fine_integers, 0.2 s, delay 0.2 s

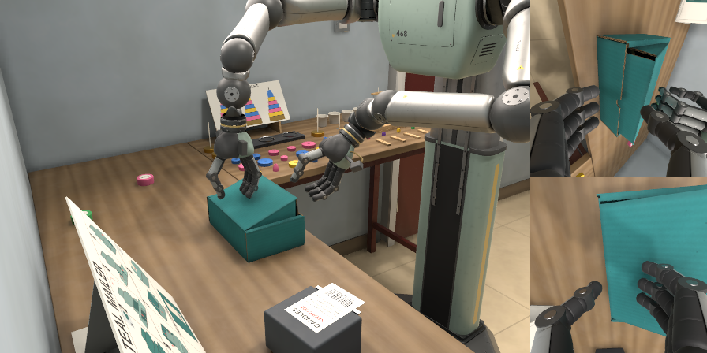R 657 -101 129, 9 1 -100, -99 8 -9, 45, tips 0 -31 145, 23 38 148, 0 32 147, -23 30 147. L 490 -31 121, 66 -28 -69, 70 -9 71, 53, tips 0 38 145, 23 -33 147, 0 -33 147, -23 -33 146. Base. Camera 1156 790 566, -51 -77 -37, -82 57 -5
65707,-10123,12933,-20754,22569,-917,4518,0,-3065,14491,2303,3762,14829,0,3224,14746,-2303,3038,14717,49024,-3119,12059,18540,15067,4720,5261,0,3754,14460,2303,-3288,14654,0,-3277,14676,-2303,-3268,14650,0,0,0

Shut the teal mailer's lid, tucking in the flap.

61497,-9602,13398,-20725,22510,-1041,4240,0,-3035,14483,2303,2962,14629,0,2924,14646,-2303,2938,14617,51250,6168,14796,18016,16167,5869,3926,0,3019,14464,2303,-2610,14656,0,-2600,14678,-2303,-2621,14652,1,-7,1
